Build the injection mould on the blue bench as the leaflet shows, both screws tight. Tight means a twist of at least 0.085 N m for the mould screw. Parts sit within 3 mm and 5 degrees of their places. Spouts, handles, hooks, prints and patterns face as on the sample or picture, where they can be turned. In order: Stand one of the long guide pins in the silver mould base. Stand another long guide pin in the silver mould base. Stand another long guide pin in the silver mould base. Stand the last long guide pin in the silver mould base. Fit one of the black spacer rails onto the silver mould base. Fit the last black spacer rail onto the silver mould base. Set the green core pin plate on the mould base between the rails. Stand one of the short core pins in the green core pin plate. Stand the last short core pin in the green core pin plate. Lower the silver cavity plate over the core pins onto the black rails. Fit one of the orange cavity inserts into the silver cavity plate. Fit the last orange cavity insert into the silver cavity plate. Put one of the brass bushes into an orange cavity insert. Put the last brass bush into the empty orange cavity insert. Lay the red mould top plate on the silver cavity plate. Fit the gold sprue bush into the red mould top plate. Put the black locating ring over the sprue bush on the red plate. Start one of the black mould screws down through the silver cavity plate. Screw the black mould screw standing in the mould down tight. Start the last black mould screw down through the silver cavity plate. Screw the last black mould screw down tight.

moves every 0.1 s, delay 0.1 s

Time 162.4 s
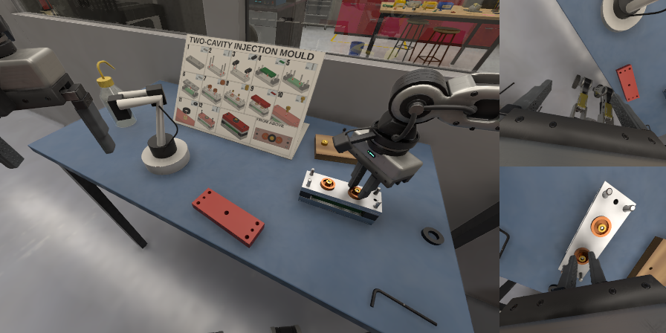C545 R560588316501600501469500595022e617523275 L432550303500600500597500526110e378513259

R477477498500509500514e488484513
R463488496500514500500e479486524
R454498495499517500532e472488531
R451503495499518501500e467489532
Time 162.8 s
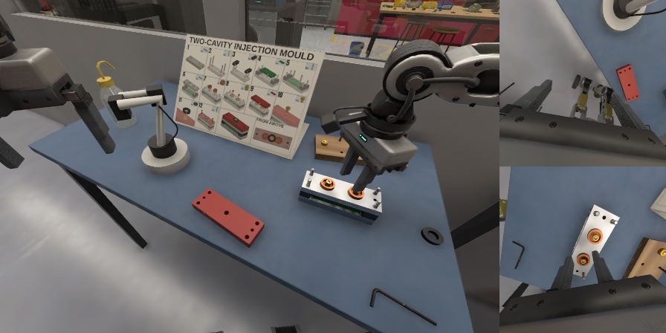C545 R550580316501600501481500598036e612517281 L432550303500600500597500526110e378513259

R452505496500518501517
R452506495500518501500
R451506495500518500506
R451506495500518500500
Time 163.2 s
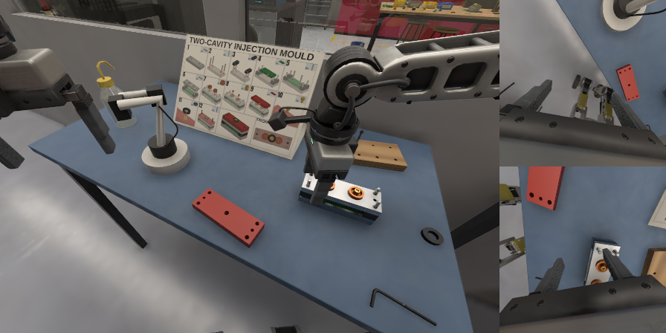C545 R529582314501600500507500600072e597514294 L432550303500600500597500526110e378513259

R452505496501518501500
R452505496501519501500e455496517
R452506495500519501500e453497514
R452507495500518501500
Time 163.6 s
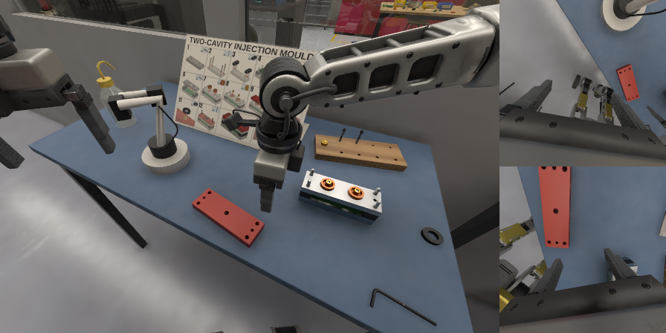C545 R508584312501600500534500594078e578512304 L432550303500600500597500526110e378513259

R457509496500516500500
R465514497500513500500
R476516498500509501500
R488515499500505501500
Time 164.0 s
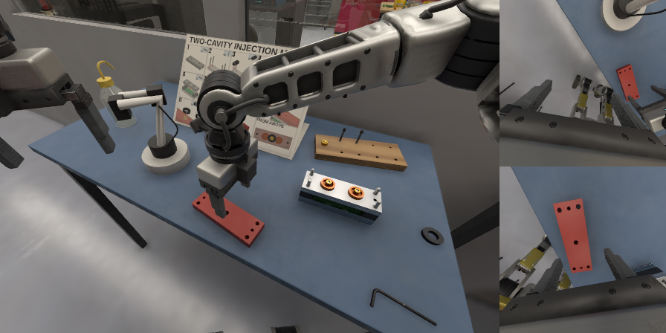C545 R490588310501600499555500583078e559514308 L432550303500600500597500526110e379513259

R496510500
hold
hold
hold
